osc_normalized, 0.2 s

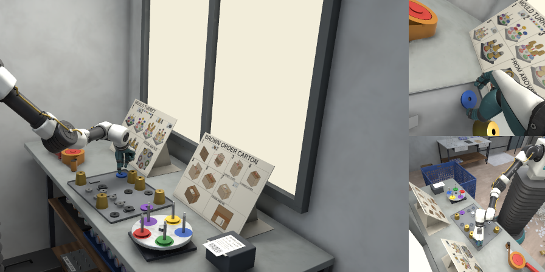R 491 -534 44, 0 0 -100, 100 -8 0, 58, tips 15 11 124, 24 83 125, 6 83 125, -10 40 66, -21 39 60. Base. Camera -1345 -878 827, 95 -1 -31, 1 -100 7

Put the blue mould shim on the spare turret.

[-0.007, -0.004, -0.069, 0.000, 0.000, 0.000, -0.21, 0.000, 0.000, 0.000, 0.000, 0.000, 0.000, 0.000, 0.000, 0.000, 0.000, 0.000, 0.000, 0.000, 0.000, 0.000, 0.000, 0.000, 0.000]
